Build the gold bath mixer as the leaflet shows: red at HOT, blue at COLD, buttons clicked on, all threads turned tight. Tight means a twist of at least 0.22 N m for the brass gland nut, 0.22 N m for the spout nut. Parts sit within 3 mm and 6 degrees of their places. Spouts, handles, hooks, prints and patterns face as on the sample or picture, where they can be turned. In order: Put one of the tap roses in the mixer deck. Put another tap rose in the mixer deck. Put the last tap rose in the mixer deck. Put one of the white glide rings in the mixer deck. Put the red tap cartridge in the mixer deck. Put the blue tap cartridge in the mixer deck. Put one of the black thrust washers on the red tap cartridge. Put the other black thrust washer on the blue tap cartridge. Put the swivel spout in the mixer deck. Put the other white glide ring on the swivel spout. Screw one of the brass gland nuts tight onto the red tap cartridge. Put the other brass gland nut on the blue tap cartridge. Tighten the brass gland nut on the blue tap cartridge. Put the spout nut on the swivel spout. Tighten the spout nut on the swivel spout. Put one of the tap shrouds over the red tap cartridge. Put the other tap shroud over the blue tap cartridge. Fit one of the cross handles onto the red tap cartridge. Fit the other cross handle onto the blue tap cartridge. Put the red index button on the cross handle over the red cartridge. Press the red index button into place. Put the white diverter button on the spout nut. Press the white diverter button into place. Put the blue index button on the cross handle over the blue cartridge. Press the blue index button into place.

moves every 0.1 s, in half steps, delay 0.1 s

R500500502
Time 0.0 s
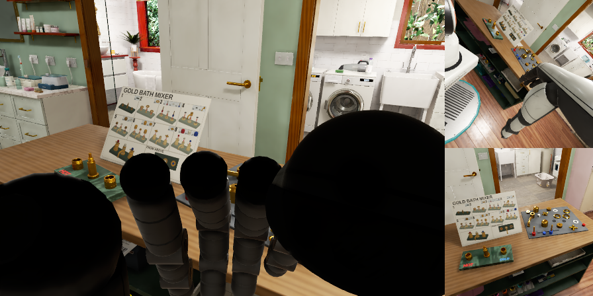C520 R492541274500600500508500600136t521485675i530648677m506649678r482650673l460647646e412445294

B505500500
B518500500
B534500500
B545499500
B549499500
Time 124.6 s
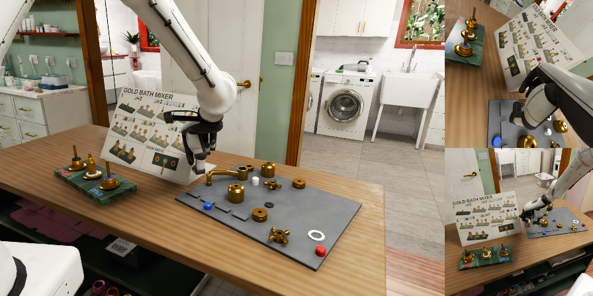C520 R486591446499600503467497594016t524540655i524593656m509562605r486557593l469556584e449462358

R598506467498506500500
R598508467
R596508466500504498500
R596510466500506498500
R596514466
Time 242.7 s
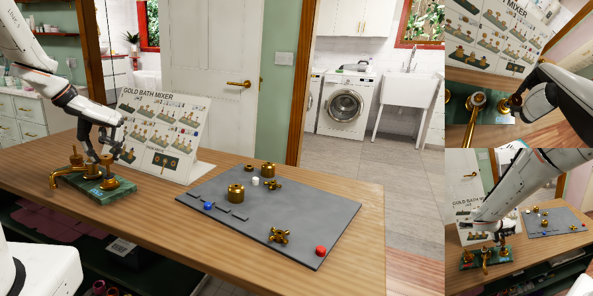C520 R417582448500600500586500550019t522537676i522592678m509564589r485561580l469560572e406450350

R500506498
R500508498
R500510498
R500510498
R500508498
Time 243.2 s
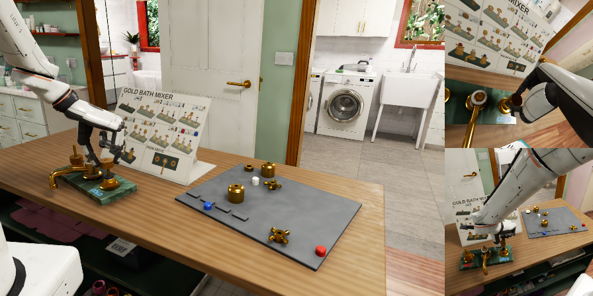C520 R417585448500600500586500550019t522537676i522592678m509564589r485561580l469559572e406451352

R500508498
R500508498
R500510498
R500510498
R500510498
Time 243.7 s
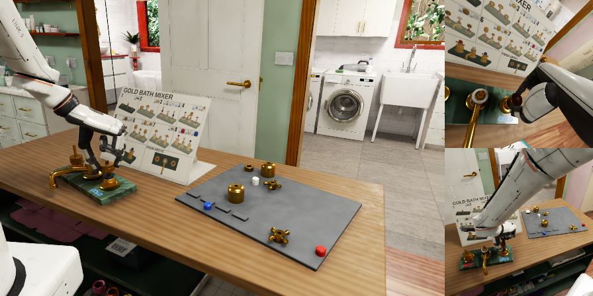C520 R417588448500600500586500550019t522537676i522592678m509564589r485561580l469560572e405452354

R500508498
R502508498
R502508498
R500508498
R500508498
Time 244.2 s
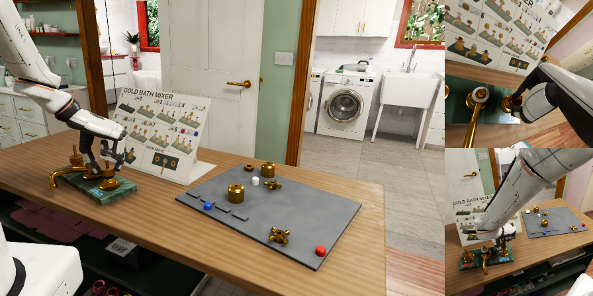C520 R417591448500600500586500550019t522537676i522592678m509564589r485561580l469560572e405453357

R500510498
R500510498
R500508498
R500508498
R500506498
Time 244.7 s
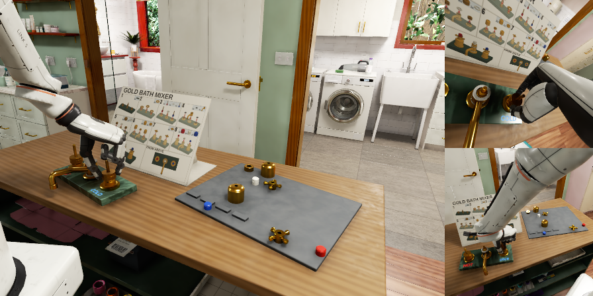C520 R417594448500600500586500550019t522538676i522593678m509564589r485561580l469559572e405453358

R500498498
hold
R500498498
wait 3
Rt501508498i501492498m500500502r500499501l500500501
Rt500496500i500504500m500500503r500499503l500499502
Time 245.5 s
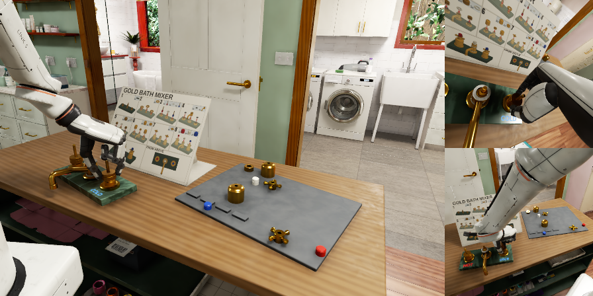C520 R417594448500600500586500550019t522538676i522593678m509564589r485561580l469559573e405453358

Rt497495500i502504500m500499504r500499503l501499503
Rt490498500i510502500m500499504r500500503l501499503
Rt482504500i517496500r500500503
Rt480510500i519491500m500500502l501500502
Rt487511500i512490500m500500502r500500502
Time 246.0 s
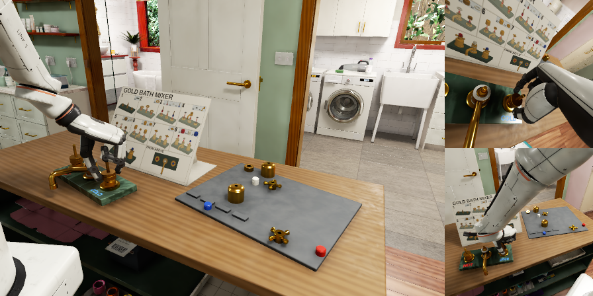C520 R417594448500600500586500550017t503539676i540592679m509563595r486560585l469558577e405453358

Rt498511500i502489499l501500502
Rt508514499i494486497m500500502r500499501
Rt512515498i491485495r500499501
Rt514509500i493488497
Ri492489496r500500501
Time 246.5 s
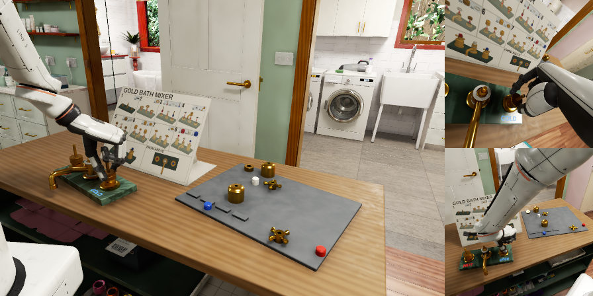C520 R417594448500600500586500550004t501548676i542584679m509563597r486559587l469558579e405453358

Rt515508499i492489496m500500501l500500501
Rt515509498i490489495
Rt516510497i490488495
Rt516512496i490488495
Rt516514495i492486495
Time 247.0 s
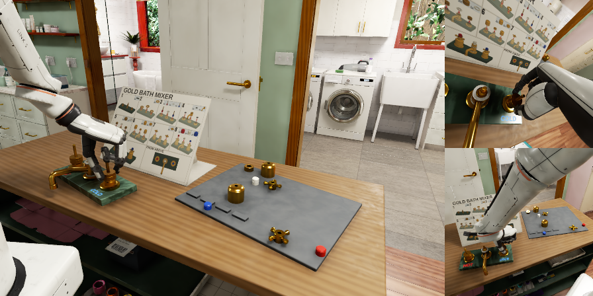C520 R417594448500600500586500550015t512540677i531591679m509563598r486559588l469558579e405453358

Rt514515495i493485495
Rt511517495
Rt503499499i497501499
Rt501496500i499505500
Rt499496500r500500501
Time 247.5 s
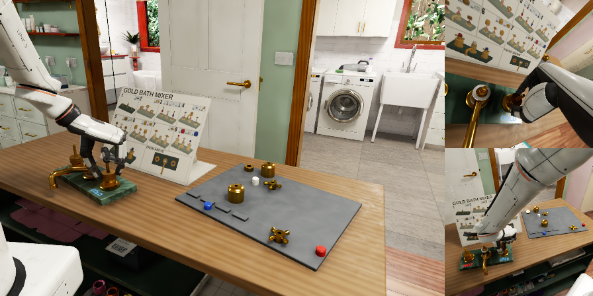C520 R417594448500600500586500550021t522536676i522595678m509563598r486559588l469558579e405453358

Rt493498500i506502500
Rt485502500i514498500
Rt480508500i519493500
Rt483511500i516490500
Rt494511499i507490499
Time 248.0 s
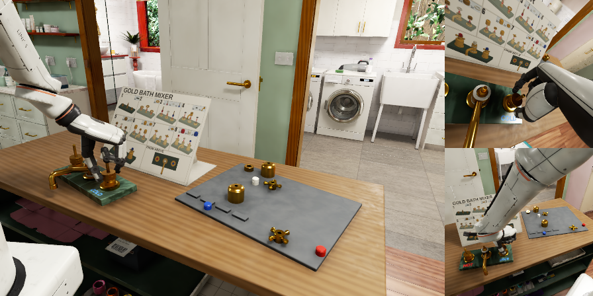C520 R417594448500600500586500550014t500541677i543590679m509563598r486559589l469558580e405453358

Rt505513499i497487498
Rt511515498i491485496
Rt514510500
Ri493489496
Rt514509499i492489496
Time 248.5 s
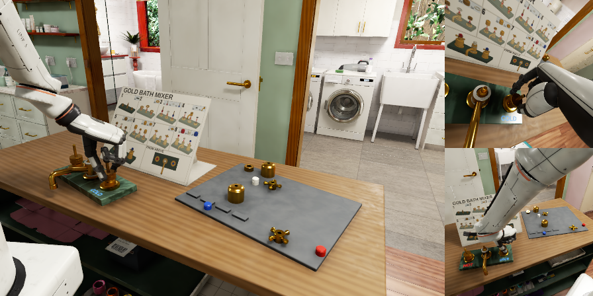C520 R417594448500600500586500550006t502547677i541585679m509563598r486559589l469558580e405453358

Rt515509498i491489495
Rt516510497i490488495
Rt516511496i490488495
R500500498t517513496i491487495
Rt515516496i492485495
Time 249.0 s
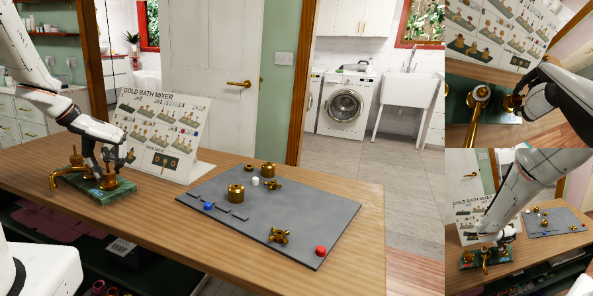C520 R417594448500600500586500550017t514539677i529592679m509563598r486559589l469558580e405453358

Rt512517495i494484495
Rt504500499i495500499
Rt501498499i499502500
Rt500496500i500504500
Rt496498500i503503500
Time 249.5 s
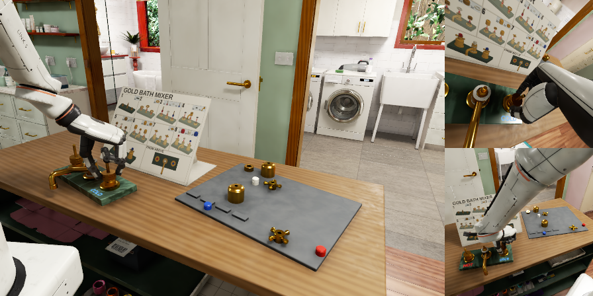C520 R417594448500600500586500550023t522535676i522596679m509563598r486559589l469558580e405453358

Rt488500500i511500500
Rt481506500i518494500
Rt481510500i519490500
Rt489511500i511490500
Rt500512499i500489498
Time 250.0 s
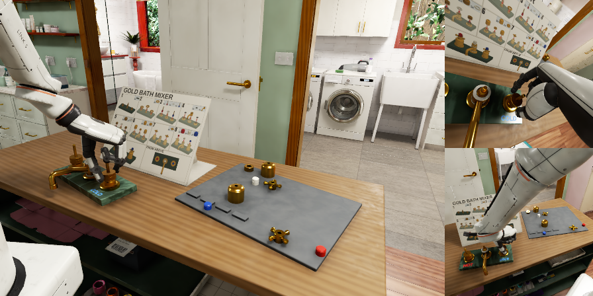C520 R417594448500600500586500550011t499543677i545588679m509563598r486559589l469558580e405453358

Rt509514499i492486497
Rt512515498i491484495
Rt514510499i493487496
Rt514509499i492488496
Rt515509498i491489495
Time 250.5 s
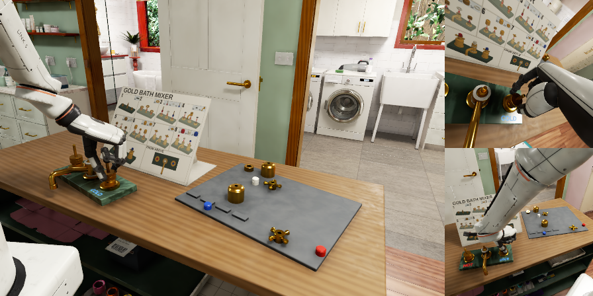C520 R417594448500600500586500550007t503546677i541585679m509563598r486559589l469558580e405453358

Rt516510498i490489495
Rt517511497i490488495
Rt517513496i490487495
Rt515515496i491486495
Rt513517495i493484495
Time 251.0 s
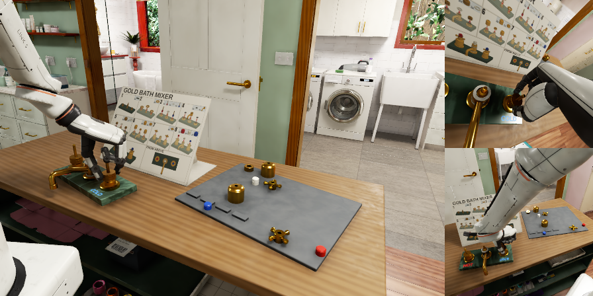C520 R417594448500600500586500550018t516538677i527592679m509563598r486559589l469558580e405453358

Rt510518495i496484495
Rt503499499i498501500
Rt500496499i500504500m500500501
Rt498496500i502504500
Rt491499500i508501500
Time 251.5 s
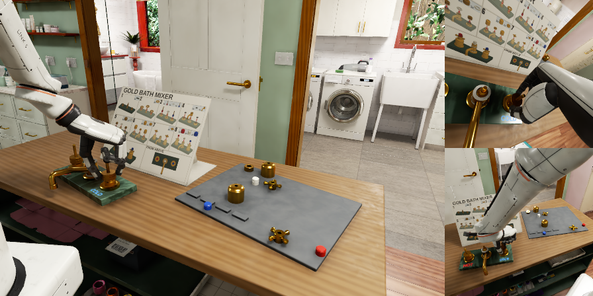C520 R417594448500600500586500550024t522535676i522596679m509563599r486559589l469558580e405453358

Rt483504500i516497500
Rt479509500i519492500
Rt485511500i514490500
Rt496511500i504489499
Rt506513499i495487497
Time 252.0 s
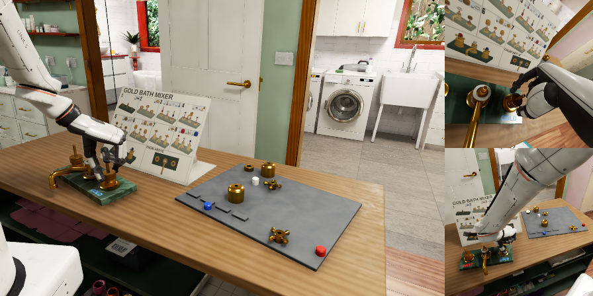C520 R417594448500600500586500550007t499545677i545586679m509563599r486559589l469558580e405453358

Rt511515498i491485495
Rt514510499i492487496
Ri492488496
Rt515509499i492488496
Rt515510498i491488495
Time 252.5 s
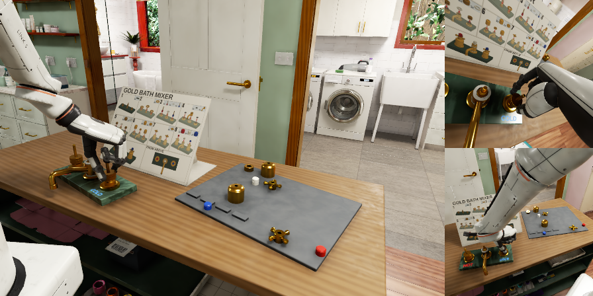C520 R417594448500600500586500550008t503545677i540586679m509563599r486559589l469558580e405453358

Rt516511497i490488495
Rt517512496i490488494
Rt517514496i491486495
Rt515516495i493485495
Rt512517495i495484495
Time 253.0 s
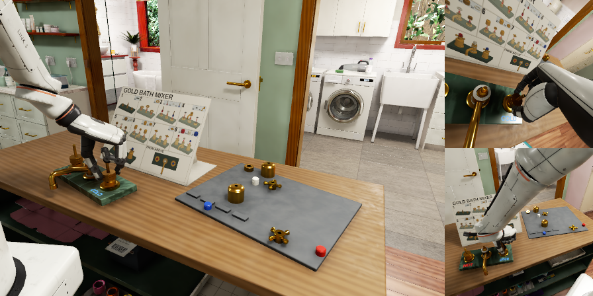C520 R417594448500600500586500550018t518538677i526593679m509563599r486559589l469558580e405453358

Rt504500499i496500499
Rt500497500i498503500
Rt499496500i499504500
Rt494498500i504502500
Rt487501500i513499500
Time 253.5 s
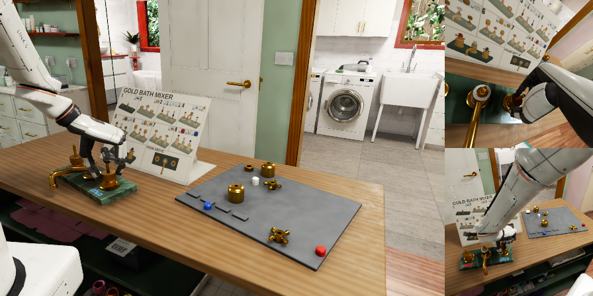C520 R417594448500600500586500550024t520534677i523597679m509563599r486559589l469558580e405453358

Rt480507500i519493500
Rt482511500i518490500
Rt491511499i508490499
Rt503513499i498488498
Rt510514499i492485497
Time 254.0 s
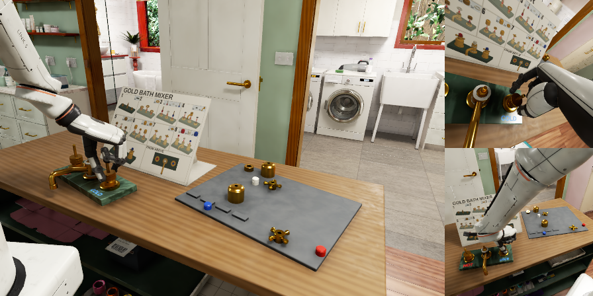C520 R417594448500600500586500550006t499547676i544585678m509563599r486559589l469558580e405453358

Rt512515499i491485496
R500500498t514510499i492488496
Rt515509499i492489496
Rt516509498i492489495
Rt516510497i491489495
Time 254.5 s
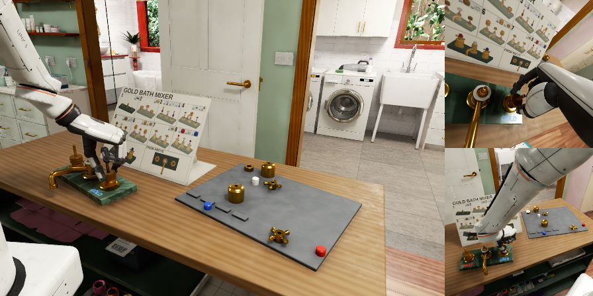C520 R417594448500600500586500550009t504544677i539587679m509563599r486559589l469558580e405453358

Rt517511497i490488495
Rt517513496i490487495
Rt515515496i491486495
Rt513517495i494484495
Ri497484495
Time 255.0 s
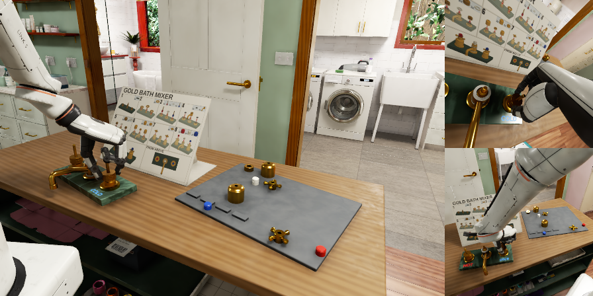C520 R417594448500600500586500550018t521538677i524593679m509563599r486559589l469558580e405453358

Rt501498499i498502499
Rt499495500i499504500
Rt496496500i502504500
Rt489499500i509501500
Rt482505500i517495500
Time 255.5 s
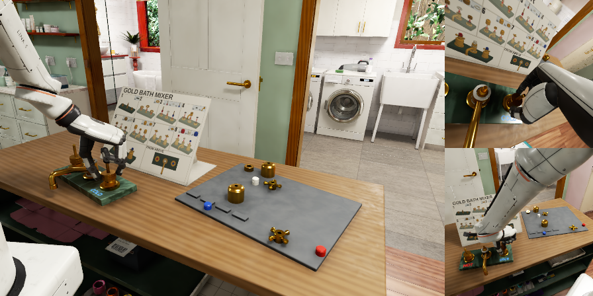C520 R417594448500600500586500550025t518534677i526597678m509563599r486559589l469558580e405453358

Rt480510500i519490500
Rt487511500i513490500
Rt498512500i502489499
Rt508514499i494487497
Rt512515498i491484496
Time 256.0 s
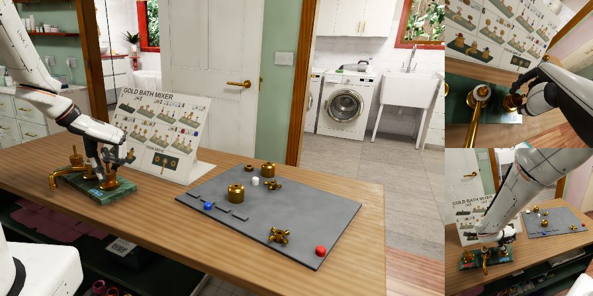C520 R417594448500600500586500550005t500547677i543584679m509563599r486559589l469558580e405453358

Rt514510499i492487496
Rt514509499i492488496
Rt515509498i491489495
Rt516510498i491489495
Rt517511497i490488495
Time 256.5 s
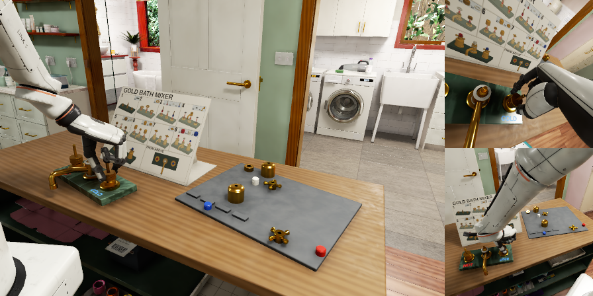C520 R417594448500600500586500550011t505543677i538588679m509563599r486559589l469558580e405453358

Rt517513496i490487495
Rt516514496i491486495
Rt514516495i493484495
Rt511517495
Rt503500499i497501499
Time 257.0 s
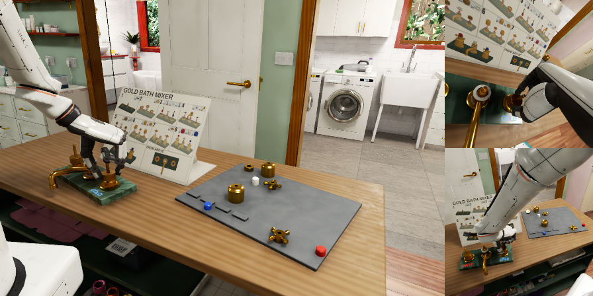C520 R417594448500600500586500550019t522538677i523593679m509563599r486559589l469558580e405453358

Rt500497499i498504499
Rt499496500i500504500
Rt493498500i506501500
Rt485502500i515497500
Rt480508500i519492500
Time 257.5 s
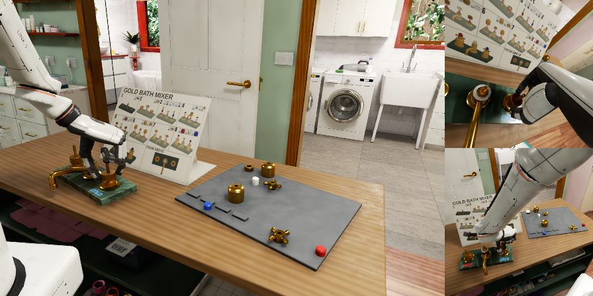C520 R417594448500600500586500550023t514535676i530596679m509563599r486559589l469558580e405453358

Rt483511500i516490500
Rt493511500i506490499
Rt505513500i497488498
Rt511515499i491485496
Rt514510500
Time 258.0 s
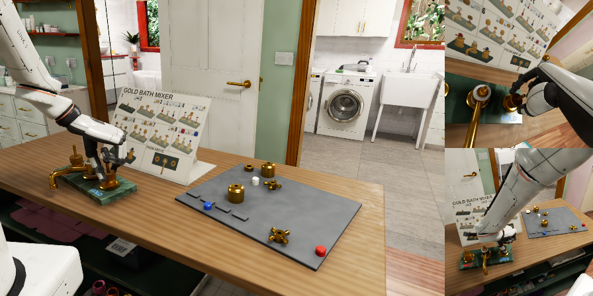C520 R417594448500600500586500550005t500547677i543584679m509563599r486559589l469558580e405453358

Rt514510499i492488496
Rt514509499i492488496
Rt515510497i491489495
Rt516511497i490489495
Rt517512496i490488495
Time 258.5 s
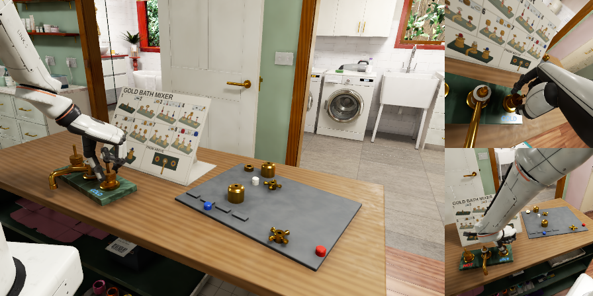C520 R417594448500600500586500550013t507542677i536589679m509563599r486559589l469558580e405453358

Rt516514496i491487495
Rt514515495i492485495
Rt512517495i494484495
Rt504500499i495500499
Rt501498500i498503500
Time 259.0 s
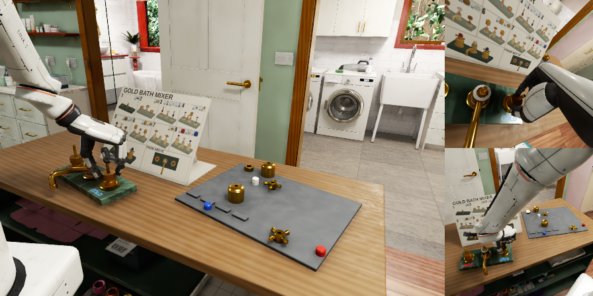C520 R417594448500600500586500550019t522537677i522593679m509563599r486559589l469558580e405453358

Rt500496500i500504500
Rt496497500i503503500
Rt488500500i511499500
Rt481506500i518494500
Rt481510500i519490500
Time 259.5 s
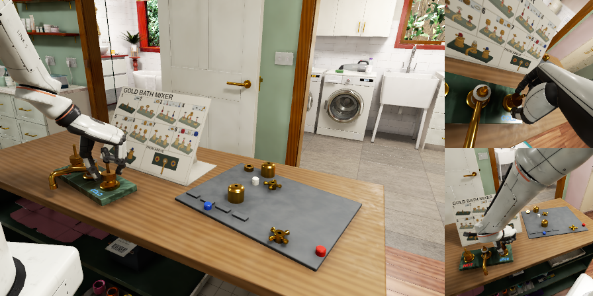C520 R417594448500600500586500550021t509536677i534595679m509563599r486559589l469558580e405453358

Rt489511499i511490499
Rt500512499i500489498
Rt510514499i493486497
Rt512515499i491485496
Rt513510500i492488497
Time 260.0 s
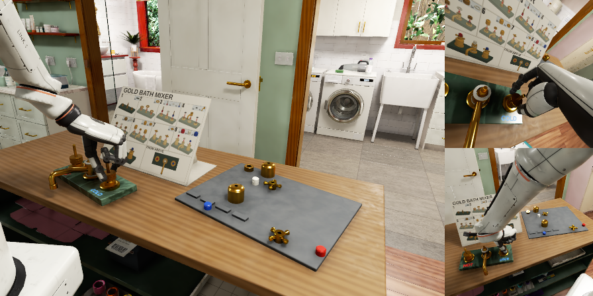C520 R417594448500600500586500550005t501547676i543584679m509563599r486559589l469558580e405453358

Rt514509499i492489496
Rt516509498i492489495
Rt516510497i491489495
Rt517511497i490488495
Rt517513496i490487495
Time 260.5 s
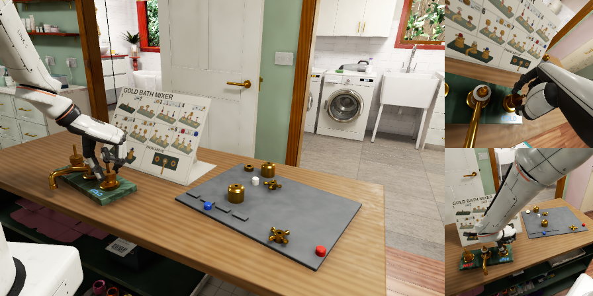C520 R417594448500600500586500550014t509541677i535590679m509563599r486559589l469558580e405453358

Rt516515496i491486495
Rt514516495i493484495
Ri496483495
Rt502499499i497501499
Rt499496500i499504500
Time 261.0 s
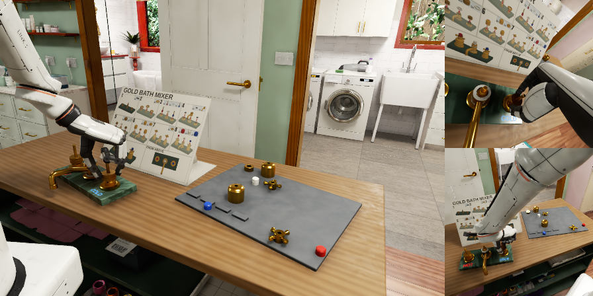C520 R417594448500600500586500550020t523537676i522594679m509563599r486559589l469558580e405453358

Ri501504500
Rt491499500i508501500
Rt483503500i516496500
Rt479509500i519491500
Rt485511500i514490500
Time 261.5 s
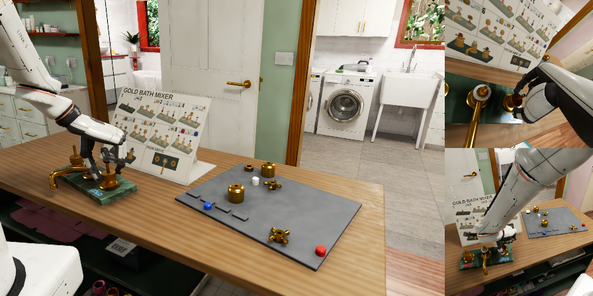C520 R417594448500600500586500550018t504538677i539592679m509563599r486559589l469558580e405453358

Rt496511499i504490499
Rt507513499i496487497
Rt512515499i492485496
Rt514510500i492487497
R500500498i492488496
